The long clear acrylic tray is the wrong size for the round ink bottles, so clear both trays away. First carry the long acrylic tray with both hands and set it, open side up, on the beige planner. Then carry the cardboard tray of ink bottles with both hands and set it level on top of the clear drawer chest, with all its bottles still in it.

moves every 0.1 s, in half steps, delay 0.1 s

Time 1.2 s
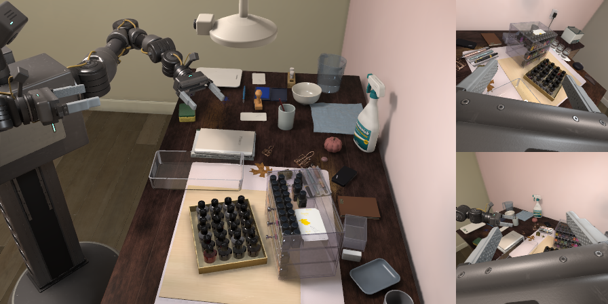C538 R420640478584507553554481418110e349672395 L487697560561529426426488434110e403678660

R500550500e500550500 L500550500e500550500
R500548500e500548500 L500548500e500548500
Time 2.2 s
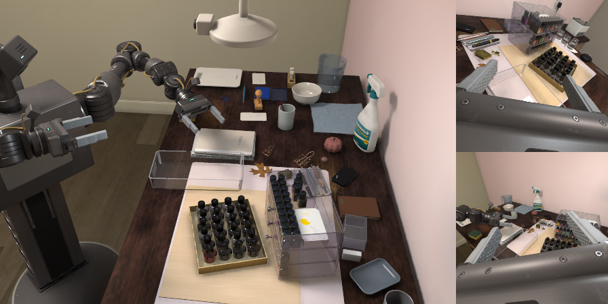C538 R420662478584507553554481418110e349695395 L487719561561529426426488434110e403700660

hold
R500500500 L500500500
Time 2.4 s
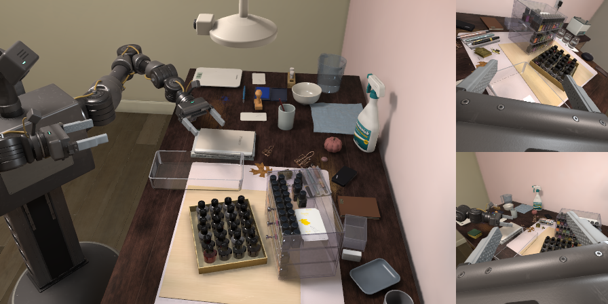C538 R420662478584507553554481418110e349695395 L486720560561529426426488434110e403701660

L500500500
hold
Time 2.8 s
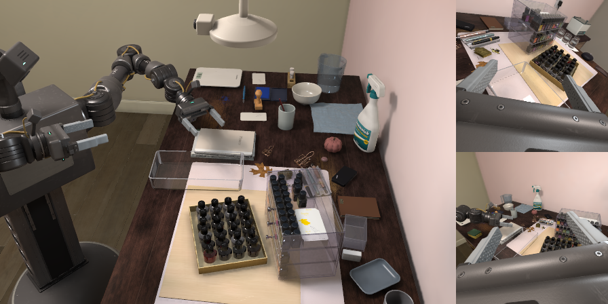C538 R420662478584507553554481418110e349695395 L487720560561529426426488434110e403701660

R503534518500500502460 L517502508501494510460
R507560535501500504460 L529506515501490520460
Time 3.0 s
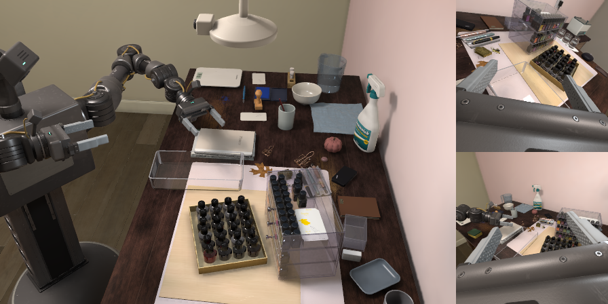C538 R420665480584508553554482418110e350697396 L488720561561531427427486433100e404700660

R510576547501500506500 L538510519503486526460
R510592555502498508500 L541514523504482530460
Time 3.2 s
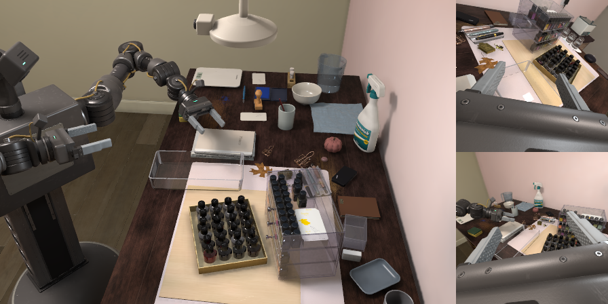C538 R422674486584509554554484418110e353701398 L492721564562538431433479429064e407695659

R509598560502498508500 L540514521506480531462
R510602562502500508460 L536518520507480533500
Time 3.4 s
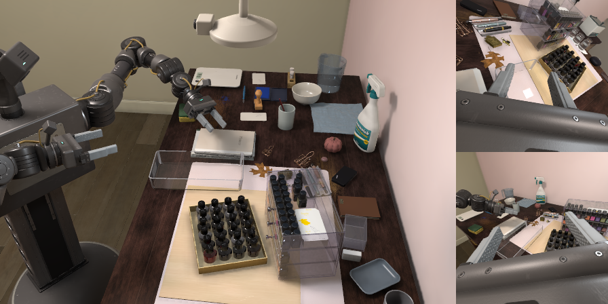C538 R423684492583511554555486418085e357707401 L496722566561546436441473424036e411690658

R510602562502500508464 L533520516509480535500
R510602562500500508500 L527524516510480532500
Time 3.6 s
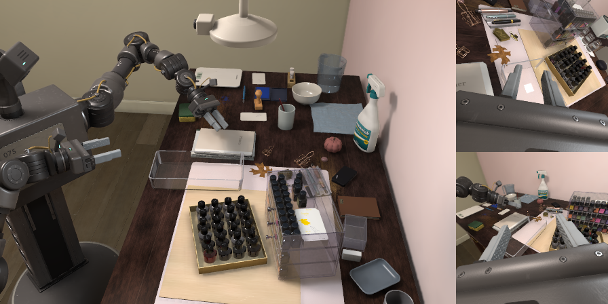C538 R423692496583512554555487418063e361714405 L499724567560553440447470421034e416685656

R510600562500500508500 L522524513514478531500
R509600560502500508500 L515528511516478531500
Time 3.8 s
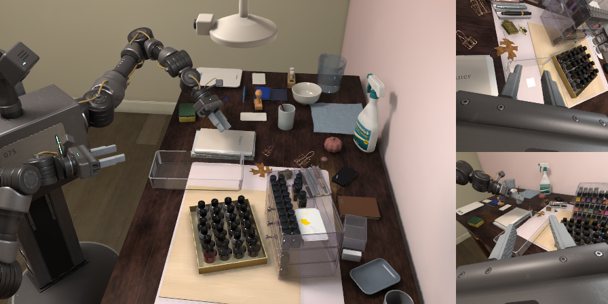C538 R425704504583515554556489418056e364723411 L501727569557564449459468415034e421680653

R509600560502498508500 L510530508516480531500
R509604560502498508500 L508532506518480529500
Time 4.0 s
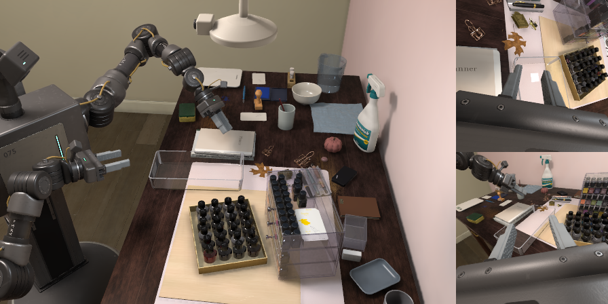C538 R425712508582516554556491418056e365735417 L502729569554571454466468411034e427676650

R510600562502500508500 L503534503518480529500
R510600562502500508500 L499534502520480528500
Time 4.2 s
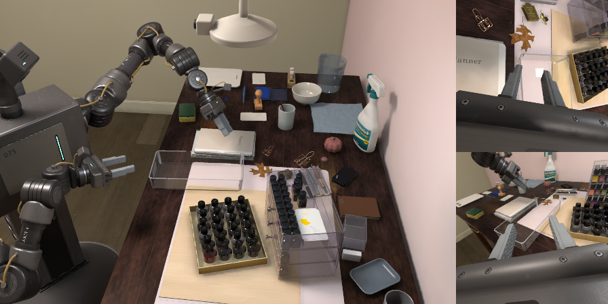C538 R426722514582518555557493418056e364749426 L503733570550578462475471408034e433674647

R510600562502500508500 L494536500522480528500
R509596558502500508500 L489534499523482525500
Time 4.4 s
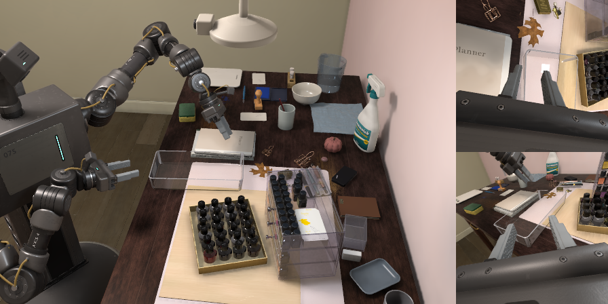C538 R427731520581520555557495418056e359762436 L502736570544585471484476404034e440672642

R508588554501500506500 L487532497521484524500e564494451
R507570542501500504500 L489526499517488518500e547488459
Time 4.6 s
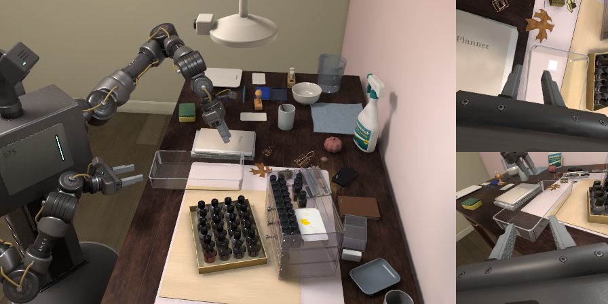C538 R428740526581522555557497418056e352773446 L501739570538590480492481402034e447672637

R503550528 L492520500511492512500e529488470
R502524514500500502500 L496510499506496507500e514490484
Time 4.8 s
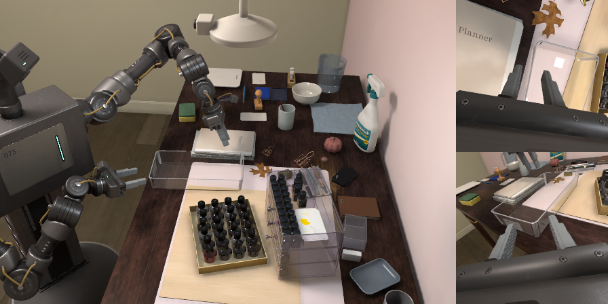C538 R429746529580522555557498418056e347779453 L500742570534593485496486401034e450671634

L498502499502498501500
hold
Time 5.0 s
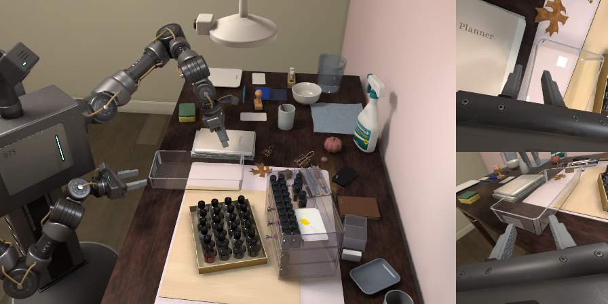C538 R429747530580523555557498418056e347780454 L500742570533593486497486401034e451670633

hold
hold
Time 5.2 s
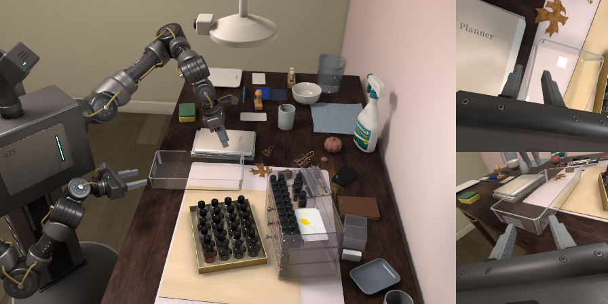C538 R429747530580523555557498418056e347780453 L500742570534593486497487401034e451670633

hold
R504508501 L505510497e503494495
R509518504 L513522495500502500500e507490488
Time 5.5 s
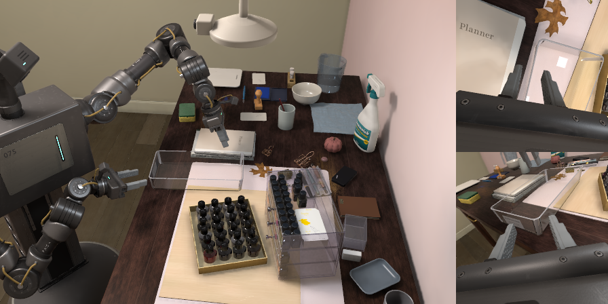C538 R429747530580523555557498418056e347780454 L500742569534593486496486401034e451670633

R517528508 L521536493e517504485
R521530511 L524544490
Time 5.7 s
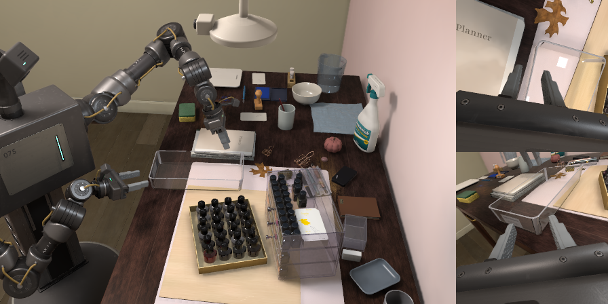C538 R431751531580523555557498418056e345781455 L503747568534593486496487401034e452669632

R526524514 L522544490
R524514514e506498509 L519540493
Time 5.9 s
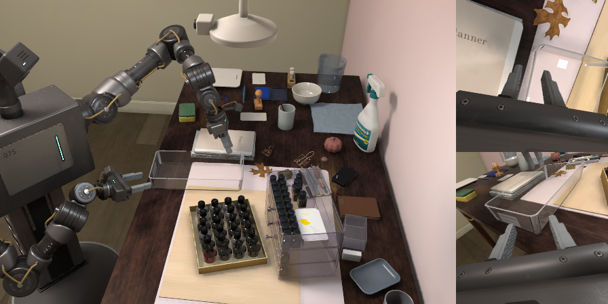C538 R434753532580523555557498418056e344782458 L505751568533593486496487401034e455673631

R522506513e516490498 L515532494
R518502512e517488494 L509528494
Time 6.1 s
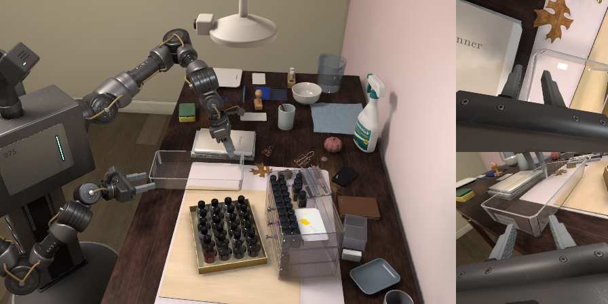C538 R435753533580523555557498418056e345782458 L506754567534593486496487401034e457676630

Re512492497 L505516497
hold
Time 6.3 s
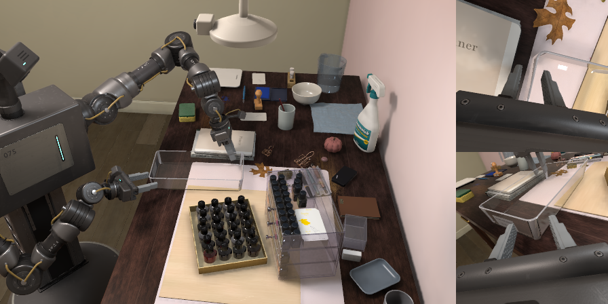C538 R437754535580523555557498418056e347781457 L507756567534593486496487401034e458677630

hold
R500500498500502500495 L500498500500500500495
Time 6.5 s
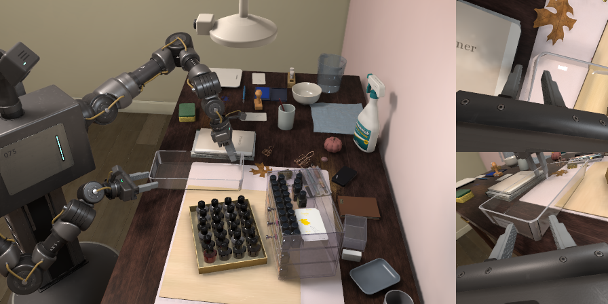C538 R437753535580523555557498418056e347781457 L507756567534593486496487401034e458677630

R500500500
R500500500500500500495
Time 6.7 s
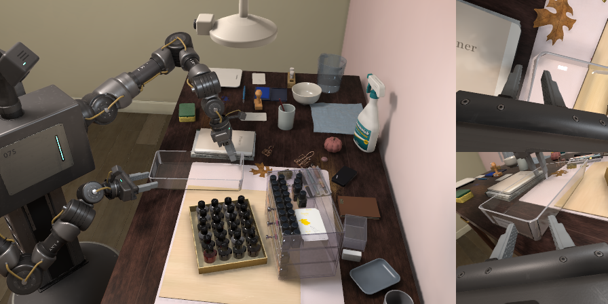C538 R437754534581523555556498418051e347781458 L507756567534593486496487401034e458677630

R500498500500500498495
R500500498500500498495
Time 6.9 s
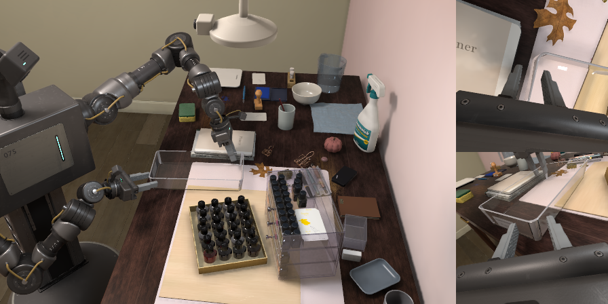C538 R437753534581523555557498418046e347781458 L507756567534593486496487401028e458677630

R498500500500500500495 L498500499500500500495
R500500500500500500495
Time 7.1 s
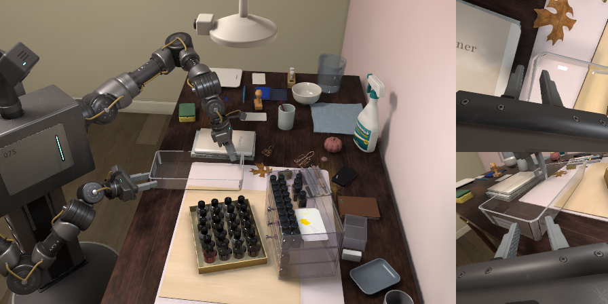C538 R437754534581522555557498418041e346781458 L507756567534593486496487401023e458677630

R500500500500500500495 L500500500500500500495
hold
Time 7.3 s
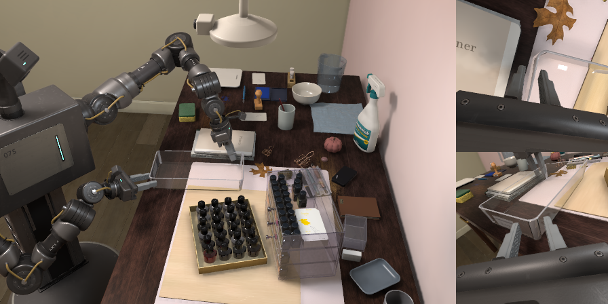C538 R437754534581522555557498418036e346781458 L507756567534593486496487401018e458677630

R500500500500500500495 L500498500500500500495
hold
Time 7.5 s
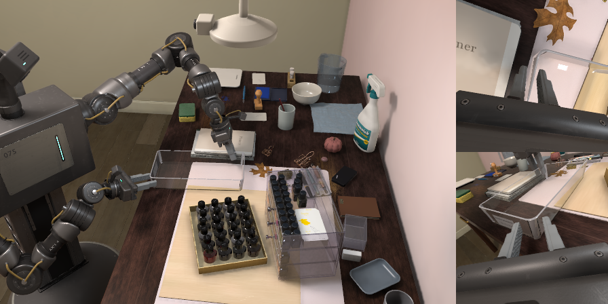C538 R437754534581522555557498418031e346781458 L507756567534593486496487401013e458677630

L500500500500500500496
L500500500
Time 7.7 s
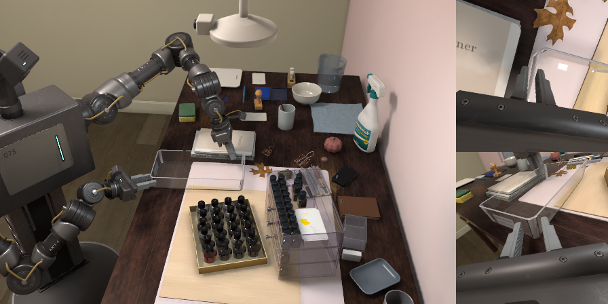C538 R437754534581522555557498418031e346781458 L507756567534593486496487401009e458677630

L500500500500500500497
hold
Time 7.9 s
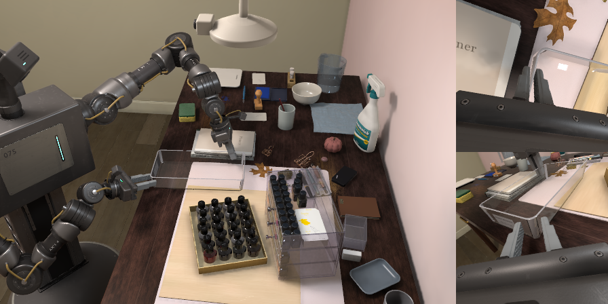C538 R437754534581522555557498418031e346781458 L507756567534593486496487401004e458677630

L498500499500500500497
hold
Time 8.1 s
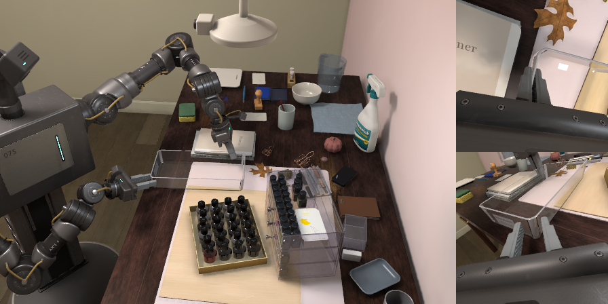C538 R437754534581522555557498418031e346781458 L507756567534593486495487401003e458677630

hold
L500500498498500500505
hold
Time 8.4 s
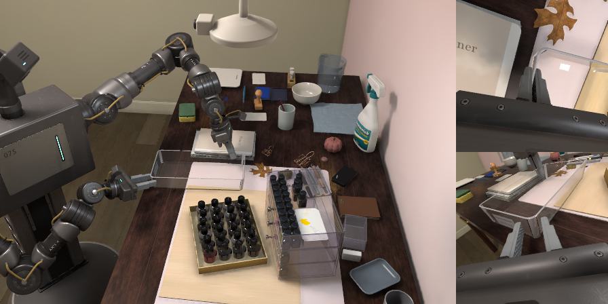C538 R437754534581522555557498418031e346781458 L507756567534593486495487401003e458677630

hold
hold
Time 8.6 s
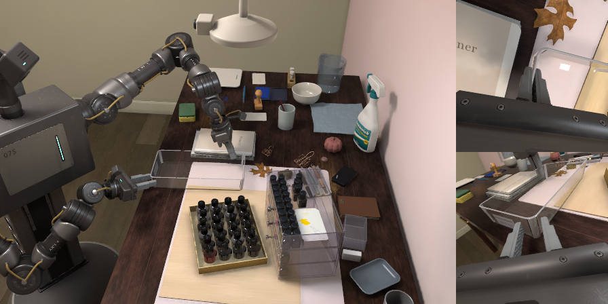C538 R437754534581522555557498418031e346781458 L507756567534593486495487401003e458677630

hold
Re512488481
Re525472452
Re536456433
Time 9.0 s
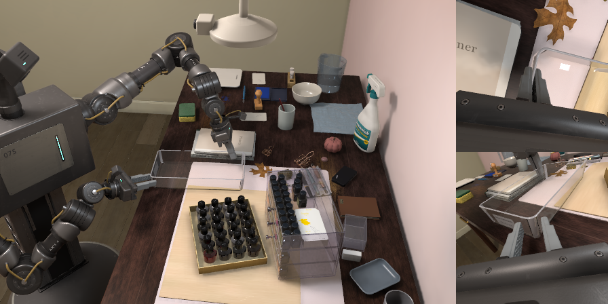C538 R437754534581522555556498418031e348779454 L507756567534593486495487401003e458678630

Re540448432
Re541442436
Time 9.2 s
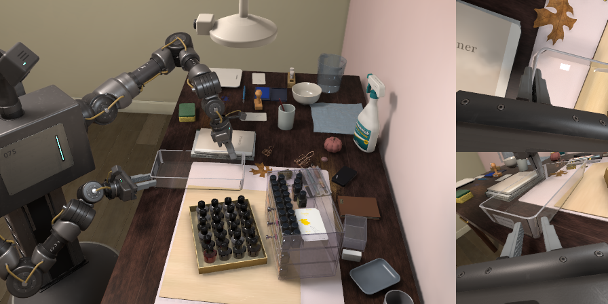C538 R437754534581522555556498418031e352774447 L507756567534593486495487401003e458678630

R498498500500498500497e542436440 L500500498498498500500
Re544432445
